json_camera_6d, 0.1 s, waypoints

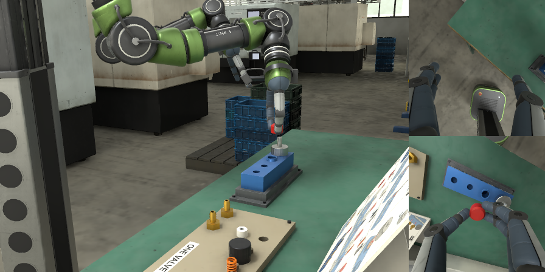R 173 -25 989, 3 97 25, 4 -26 97, 20, tips 0 -20 145, 12 17 146, -12 18 146. L 127 -184 1343, 40 86 31, 9 30 -95, 126, tips 0 75 145, 12 -74 147, -12 -74 147. Base. Camera 397, -3 -96 -26
{"right": {"position": [0.173, -0.025, 0.989], "rotation": [-0.999, 0.021, 0.044, 0.037, -0.255, 0.966], "gripper": 0.020, "thumb": [0.000, -0.020, 0.145], "index": [0.012, 0.017, 0.146], "middle": [-0.012, 0.018, 0.146]}, "left": {"position": [0.127, -0.184, 1.343], "rotation": [0.913, -0.407, -0.040, 0.092, 0.299, -0.950], "gripper": 0.126, "thumb": [0.000, 0.075, 0.145], "index": [0.012, -0.074, 0.147], "middle": [-0.012, -0.074, 0.147]}, "base": [0.000, 0.000, 0.000]}

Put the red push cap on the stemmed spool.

{"right": {"position": [0.187, -0.033, 1.037], "rotation": [-0.999, 0.038, -0.015, -0.024, -0.261, 0.965], "gripper": 0.005, "thumb": [0.000, -0.014, 0.143], "index": [0.012, 0.013, 0.145], "middle": [-0.012, 0.013, 0.146]}, "left": {"position": [0.127, -0.184, 1.342], "rotation": [0.916, -0.398, -0.044, 0.083, 0.297, -0.951], "gripper": 0.126, "thumb": [0.000, 0.075, 0.145], "index": [0.012, -0.074, 0.147], "middle": [-0.012, -0.074, 0.147]}, "base": [0.000, 0.000, 0.000]}
